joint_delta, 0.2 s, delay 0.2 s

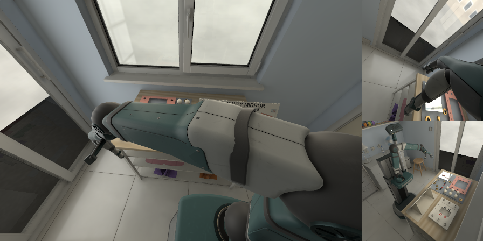R joints -70 1 107 35 1, 221 478 1028, -1 0 -100, 36 93 0, 96, tips 15 -12 123, 21 106 124, 4 106 125. Torso joints 489. Base. Head 7 47. Camera 19 183 1440, 67 8 -73, 12 -99 0

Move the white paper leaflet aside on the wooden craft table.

R500500500500500500 T545
